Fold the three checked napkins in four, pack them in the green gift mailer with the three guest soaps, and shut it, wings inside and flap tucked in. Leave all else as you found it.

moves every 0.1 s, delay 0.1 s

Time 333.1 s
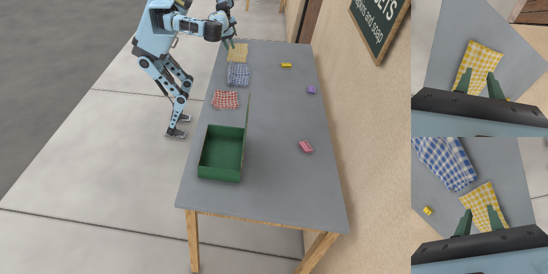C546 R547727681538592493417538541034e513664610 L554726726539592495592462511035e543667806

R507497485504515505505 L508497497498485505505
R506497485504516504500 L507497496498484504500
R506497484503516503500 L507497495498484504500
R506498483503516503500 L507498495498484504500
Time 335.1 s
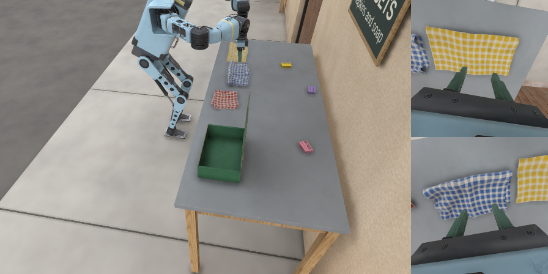C546 R557723639502600499509501600055e495666592 L564721708502600502525498597056e546671783

L500500497
R500500501 L500500500500500500500
hold
L500500500
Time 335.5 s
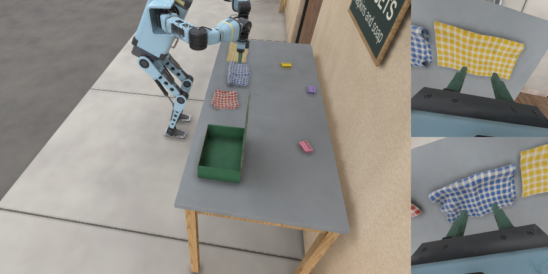C546 R557723635500600500517500598055e494665591 L564721706500600500517500599056e546671781

hold
R500502500 L500502500
R499505499 L499505500
R498510498500499500500 L497509500
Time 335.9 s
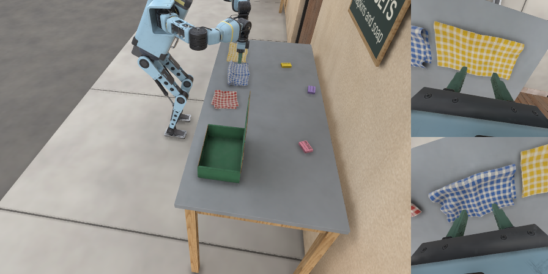C546 R557723635500600500517500599055e494666591 L564722706500600500517500599056e546671781

R497515497500498500500 L495515499
R496520496500498500500 L493520499
R496522496500498500500 L492522499
R496522496500498500500 L493522499
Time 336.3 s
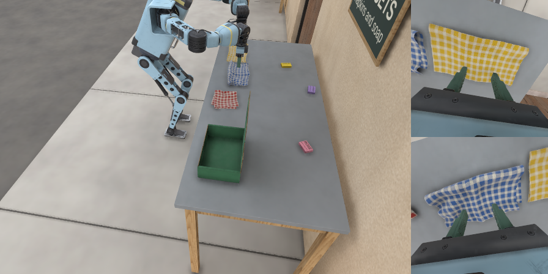C546 R556731634500600500514500599055e493668590 L562729705500600500517500599056e546675781

R496521497500498500500 L494521499
R496519497500498500500 L495519499
R497516498500497500500 L495517500
R498515498 L497514500
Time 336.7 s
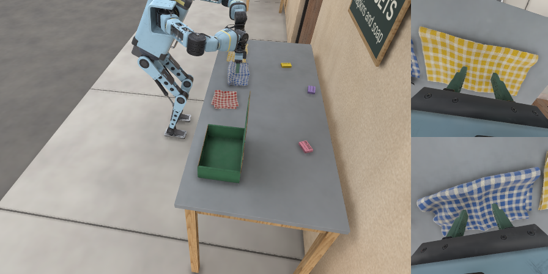C546 R554739632500600500511500599055e491672589 L559738705500600500517500599056e545680781

R500512499500498499500 L499512500
R500510500 L499511500
R500509500 L499509500
R500508500 L500507500
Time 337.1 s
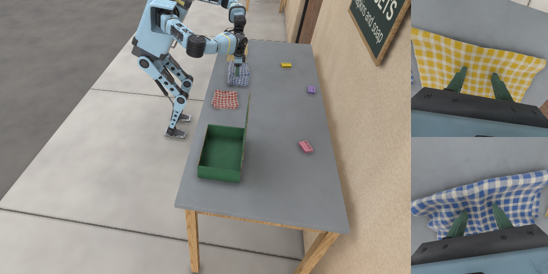C546 R554745632500600500508500600055e491675589 L559743705500600500517500599056e545683781

R500506500 L500506500
R500503500e502498501 L500504500e500498500
R500502500
hold
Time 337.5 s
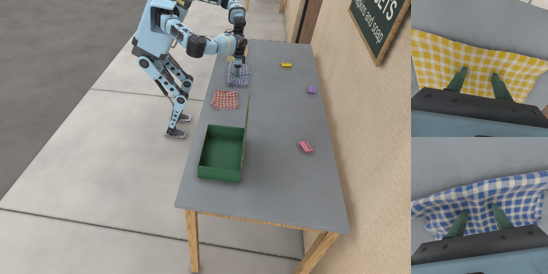C546 R554747632500600500508500600055e491675589 L559745705500600500517500599056e545684781

L500502500
hold
hold
R500503500500500500494 L500502500500500500494
L500503500
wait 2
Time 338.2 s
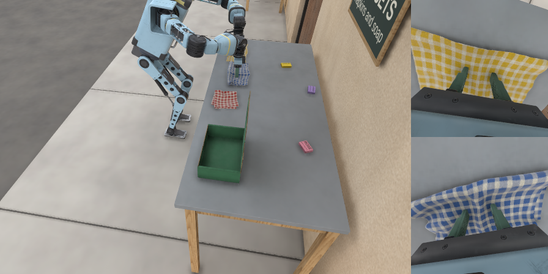C546 R554747632501600499508501600050e491675589 L558745705501600500517500599050e545684781

R500503500501500501494 L501503500500500501494
hold
hold
hold
R500503501500500500494 L500503501500500500494
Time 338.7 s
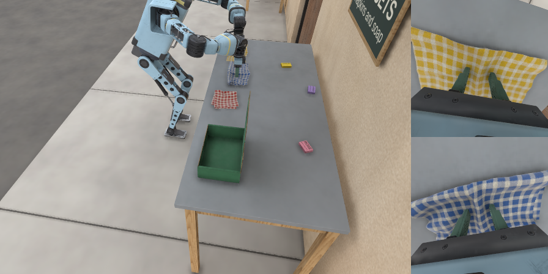C546 R554747632500600500509500600044e492675589 L559745705500600500517500599044e545684781

hold
hold
hold
R500503500501500500495 L500503500501500500495
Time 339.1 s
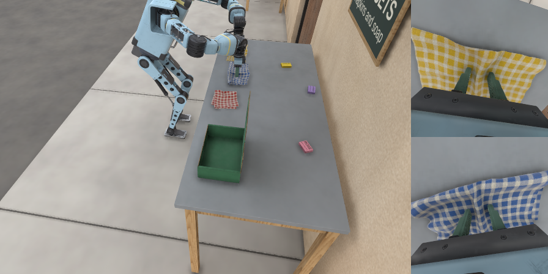C546 R554747632500600499509501600038e492675589 L559745705500600500517500599038e545684781

hold
hold
hold
R500503500500499500494 L500503501500500500494
hold
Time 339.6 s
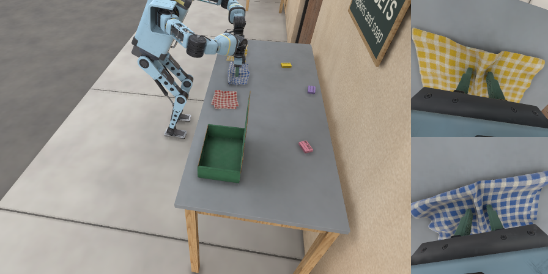C546 R554747632500600500509500600033e492675589 L559745705500600500517500599033e545684781

hold
hold
R500503501501500501494 L501503501500500501494
hold
